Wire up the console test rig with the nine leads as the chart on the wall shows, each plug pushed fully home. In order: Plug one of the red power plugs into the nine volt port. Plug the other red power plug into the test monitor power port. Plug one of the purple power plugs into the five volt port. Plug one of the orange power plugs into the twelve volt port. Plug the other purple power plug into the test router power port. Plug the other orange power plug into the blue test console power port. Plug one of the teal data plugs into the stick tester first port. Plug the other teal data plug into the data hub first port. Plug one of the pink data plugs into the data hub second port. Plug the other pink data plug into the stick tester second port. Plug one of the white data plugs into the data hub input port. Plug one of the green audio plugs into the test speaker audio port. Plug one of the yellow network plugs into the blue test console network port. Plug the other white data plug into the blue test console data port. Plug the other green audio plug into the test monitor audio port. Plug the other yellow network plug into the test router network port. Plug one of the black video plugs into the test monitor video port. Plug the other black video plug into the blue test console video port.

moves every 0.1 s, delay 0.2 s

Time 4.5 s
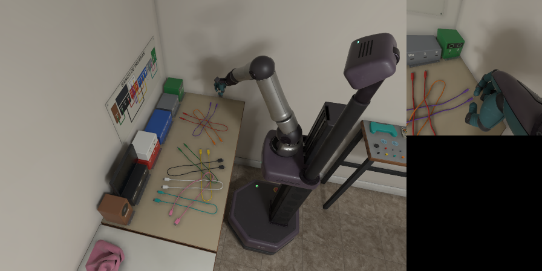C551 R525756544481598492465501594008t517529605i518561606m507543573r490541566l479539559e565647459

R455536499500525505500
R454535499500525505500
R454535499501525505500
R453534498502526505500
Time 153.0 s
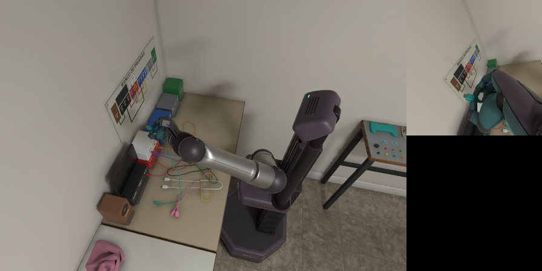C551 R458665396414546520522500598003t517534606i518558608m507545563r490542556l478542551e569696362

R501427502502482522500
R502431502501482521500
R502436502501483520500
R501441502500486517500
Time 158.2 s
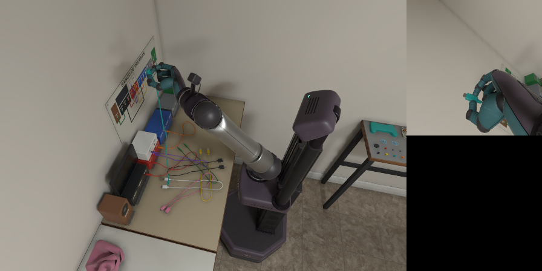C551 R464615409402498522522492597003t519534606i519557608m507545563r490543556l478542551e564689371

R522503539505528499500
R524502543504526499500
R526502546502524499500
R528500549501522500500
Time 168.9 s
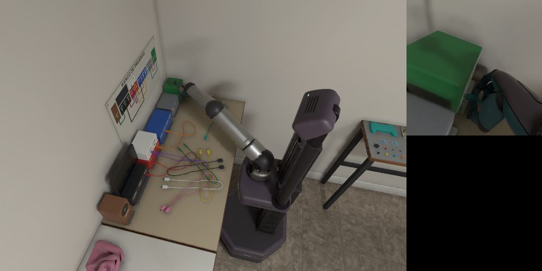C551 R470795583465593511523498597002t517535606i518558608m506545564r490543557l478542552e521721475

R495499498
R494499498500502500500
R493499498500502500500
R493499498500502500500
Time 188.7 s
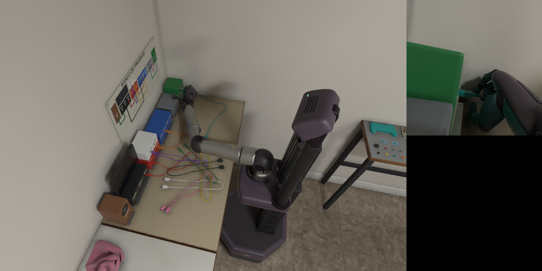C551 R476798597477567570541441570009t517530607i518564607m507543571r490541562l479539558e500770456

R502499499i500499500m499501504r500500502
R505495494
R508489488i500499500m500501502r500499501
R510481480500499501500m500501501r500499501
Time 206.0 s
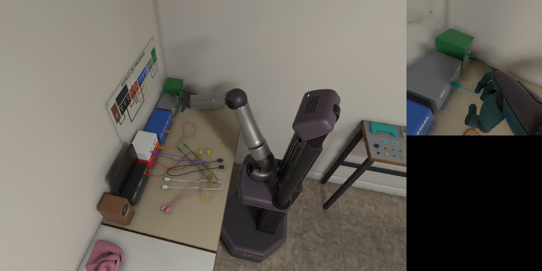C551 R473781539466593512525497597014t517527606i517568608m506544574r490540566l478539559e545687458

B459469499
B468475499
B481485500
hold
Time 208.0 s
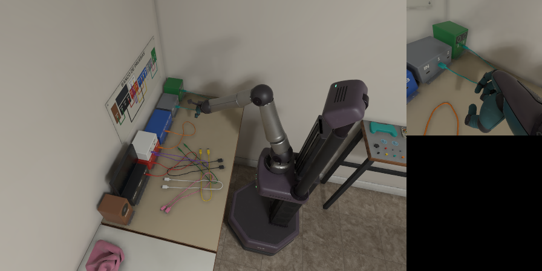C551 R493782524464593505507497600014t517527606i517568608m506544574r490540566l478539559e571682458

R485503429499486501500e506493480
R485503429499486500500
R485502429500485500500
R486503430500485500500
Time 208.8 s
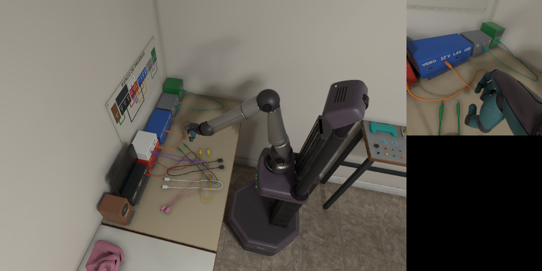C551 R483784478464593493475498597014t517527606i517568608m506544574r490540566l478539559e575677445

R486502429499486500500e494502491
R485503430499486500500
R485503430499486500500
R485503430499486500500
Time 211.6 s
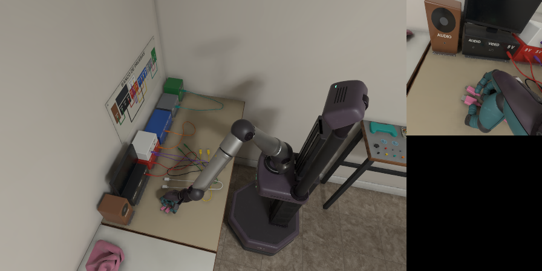C551 R460801375476593471420498560014t517527606i517568608m506544574r490540566l478539559e548695419

Rt501505501i501495500
hold
Rt501504500i501495500
Ri500495500
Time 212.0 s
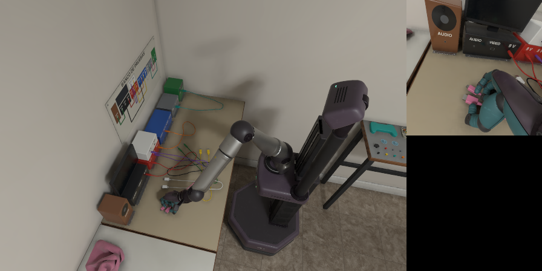C551 R460802375476593471420498560010t517529607i518565608m506544574r490540566l478539559e547696418

Rt500501500i500495500
Rt500502500i501495500
Rt500503500i501494500
Rt500504500i501494500
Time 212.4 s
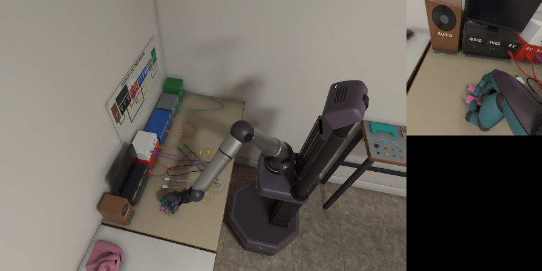C551 R460802375476593471420498560004t518532607i518559608m506544574r490540566l478539559e547696418

Ri500495500
Rt500503499i500497499
Rt500503499i500498499
Rt500503500
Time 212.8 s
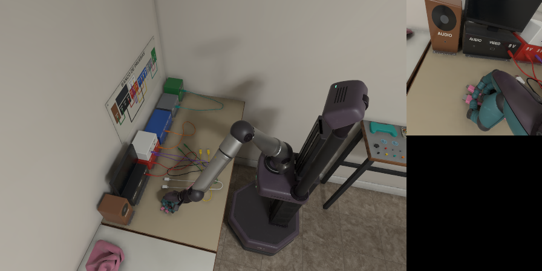C551 R460802375476593471420498560000t518536607i519552608m506544574r490540566l478539559e547696418

Rt500504500
Rt500504500
Rt500500499
Rt500502498i501497498m500500498r500500499l501500499
Rm500500497r500500497l501501498
Rt500502499m500500497l501500497
Rm500500497r500500497l500500498
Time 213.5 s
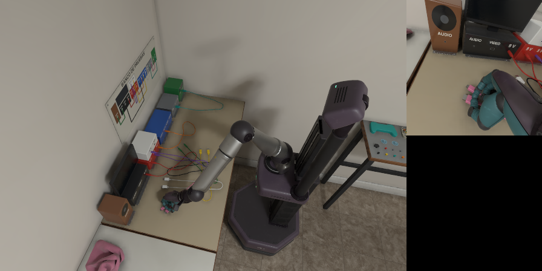C551 R460802375476593471420498560000t518539606i519552608m506544574r490540566l479539559e547696418

R501499502m500500497r500501498l500501498
hold
Rr499501499
hold
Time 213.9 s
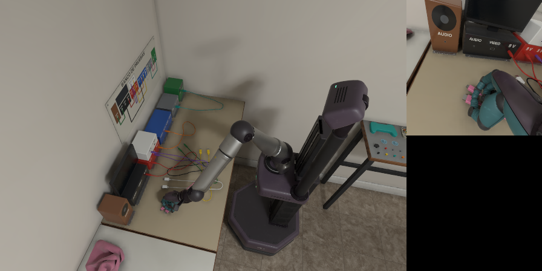C551 R460802375476593471420498560000t517540606i520551607m506544570r490540562l479540556e547696418

Rr500500499
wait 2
R503499503
R505499506
R507499509e502497506
R507499509i500498499
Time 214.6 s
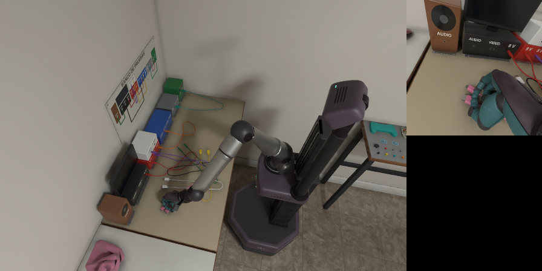C551 R460802375476593471420498560000t517540606i520551607m506544569r490541561l479540555e547696418

R505499507t500498500i499502500m500500501r500500501l500499501
Rt500492501i499510500m500500504r500499503l500499503
Rt500488502i498514500m500499504r500498503l500498503
Rt500490500i498512500m500499503r500499503l501499503
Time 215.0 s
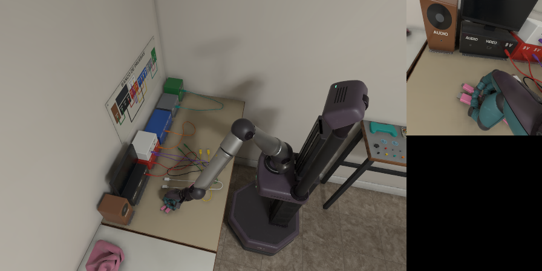C551 R462802378476593471420498560000t517539606i519552607m506544569r490541561l479540555e548695420

Rt500495500m500500502r500500502
Rl500501501
Rr500501501
hold
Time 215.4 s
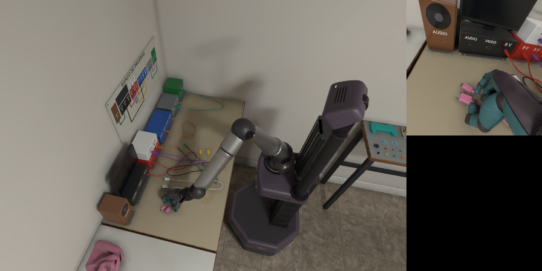C551 R462802378476593471420498560012t517528606i517566607m507543573r490540565l479538559e548695420

hold
R499501497500501500500
R497504494
R496506491
R496507491
R497504494
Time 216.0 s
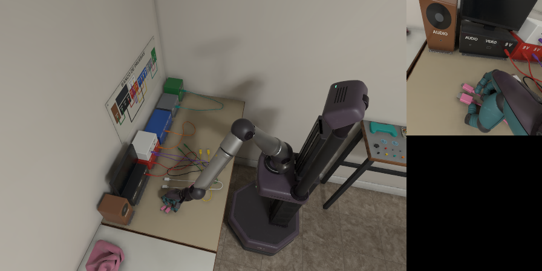C551 R462802377476593471420498560012t517528607i517567607m507543574r490540566l479539559e547695419

R499503496499500500500i500501501
Ri500501502
hold
hold
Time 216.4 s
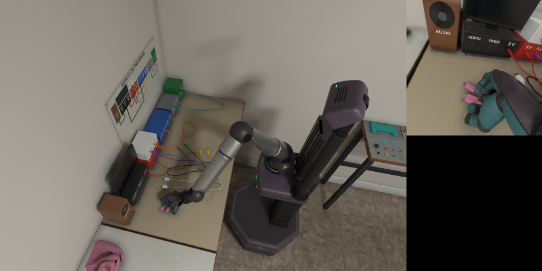C551 R460803376475593472421498561012t517528607i518566606m507543574r490540566l479539559e546697418

Rt500505499i500497502
R501502499t500505500
Ri500497501
R502501498t500502500i500496501
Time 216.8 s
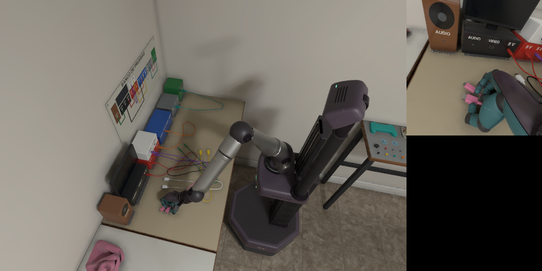C551 R460803376475592471421498561009t517530606i518564607m507543574r490540566l479539559e546697418

Rt500502500
Rt500502500i500496501
Rt500499499i500499500
Rt500502498i500497499m500500499r500500499l500500499
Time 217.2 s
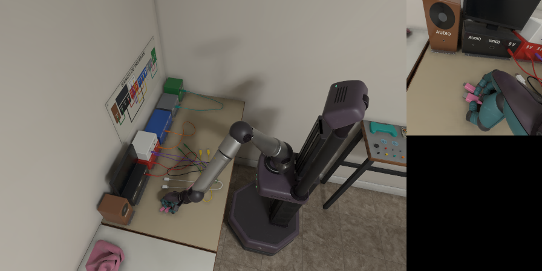C551 R460803375475593471421498561004t517533607i518561607m507543574r490540566l479539559e546697418

Rm500500497r500500497l500500497
R502500500t501503499i501497499
Rt501504499i501496499m500500497r500500497l501500497
Rt501505498i501495498m500500497r500500497l501501498
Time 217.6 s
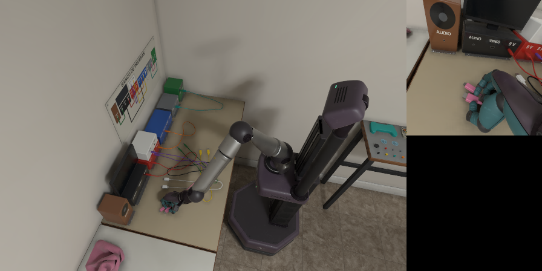C551 R460803375475593471421498561005t517533606i518561607m507543572r490540564l478539557e546697418

Rt500506498m500500497l501501498
Rt500506497i500494497m500500497r499501497l500501498
Rt500507497i501493497m500500497l500500498
R502500501m500500497r500501498l500501498
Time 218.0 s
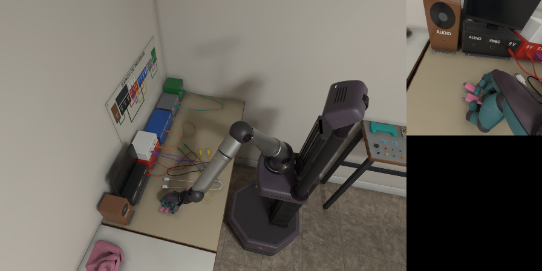C551 R460803375476593471421498561004t518533606i518561607m507543568r491541561l479540555e546697418

R504500504
R507500507t501508497m500501498r500501498l500501498
R508500509
R507500509t500504498i501496498l500500499
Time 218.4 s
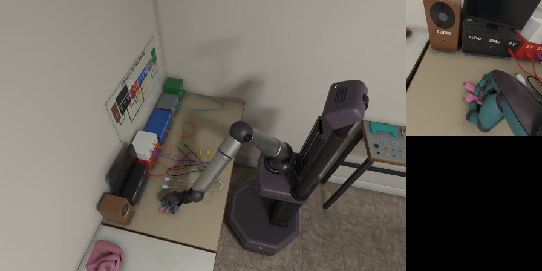C551 R460803375476593471421498561004t518533606i518561607m507543565r490542558l479541552e546697418

R505500506t499500500i500499500m500499501r500500501l500500501
Rt499498500i499502500
R502500503t499495500i499505500
Rt500495501
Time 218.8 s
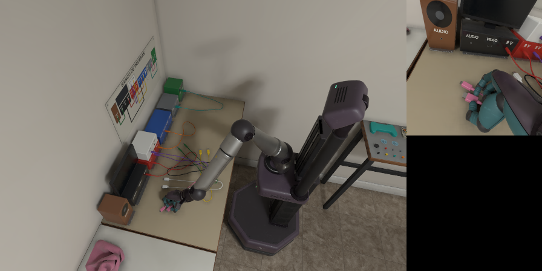C551 R462803377476593471421498561005t518532607i518561607m507544564r490542557l478542552e547696419

R501499501500500500500t500497500i500503500m500500501r500499501l501499501
Rm500500504r500500502l500500501
Ri500501500m500500506r500500504l501498503
Rm500500506r500500504l500499503
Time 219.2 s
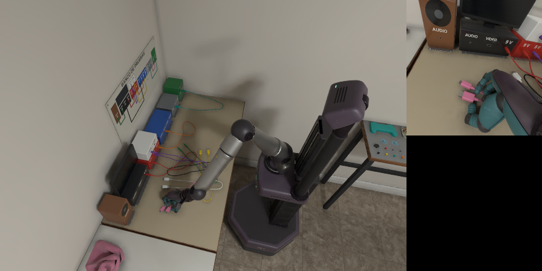C551 R463803378476593471421498561012t518528607i518565607m507543565r490541559l478541553e547695419

Rm500500505
Rr500500502l500500502
Rr500500502
Rl500500502
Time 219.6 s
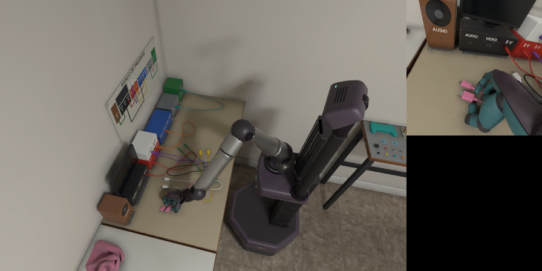C551 R463803378476593471421498561012t518528606i518566607m507543573r490541563l478540556e547696419

Rm500501501r500500502
R500499500r500499501
R496500497500498500500r500499501l501500501
R492502494500497500500
R493502494500497500500
R496501496500498500500l500499501
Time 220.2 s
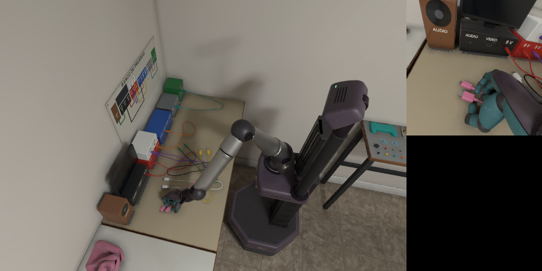C551 R462803377476593471420498561012t518528606i518566607m507544574r490541565l478540558e547696419

hold
hold
Ri500501501
hold
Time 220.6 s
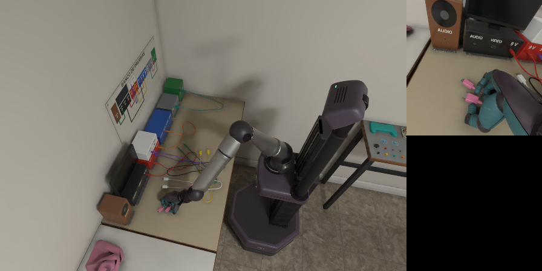C551 R460804376477593471419498558012t518528606i518566607m507544574r490540566l479539560e546697418

hold
Rt500505500i500496501
hold
Ri501495500
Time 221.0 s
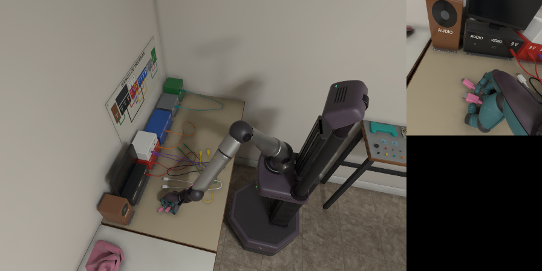C551 R460804376477593470419498558012t518528606i518566607m507544574r490540566l479539560e546697418

Rt500502500i501494500
Ri501494500
Rt500499499i500497498
Rt500504498i501494497m500500498r500500498l500500498
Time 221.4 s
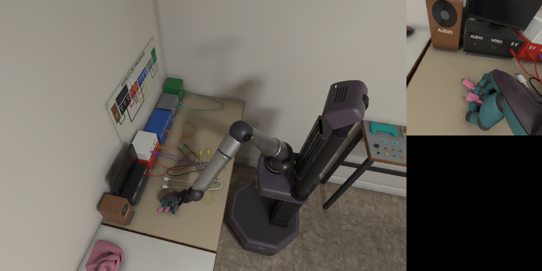C551 R460804376477593470419498558006t518532607i518562609m507544574r490540566l479539560e546697418

R501501501t501508496i502491495m500500497r500500497l501500497
R501500501m500500497
Rm500500497r500500497l501501497
R501500500m500500497r500500497
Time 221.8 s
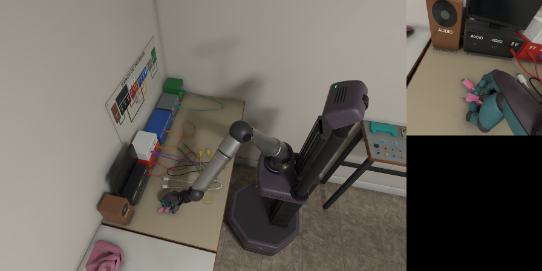C551 R460804376477593470419498558005t518532606i518560608m507544573r490540564l479539558e546697418

Rt500508497m500500497l500500498
R501501500m500500497r500500497l500500498
hold
Rm500500497r499501497l500501498
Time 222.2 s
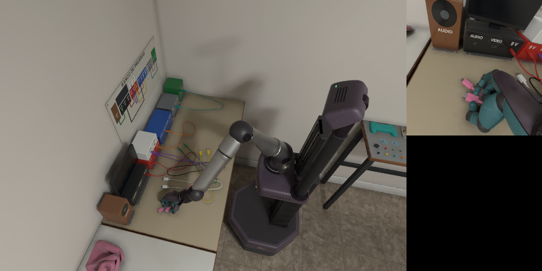C551 R460804376477593470419498558005t518532606i519560608m507544568r491540560l479540555e546697418

hold
Rm500500497l500501498
hold
Rm500501498r500501499l500501499
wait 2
R502492501500502500500r500502499
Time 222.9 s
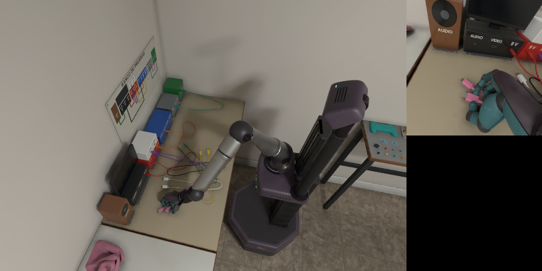C551 R460804376477593470419498558005t518532606i519560608m507545563r490542556l478542551e546697418

R503482501500505500500
R505466503499509499500
R508451505499511499500
R511441507499509499500
R513437508
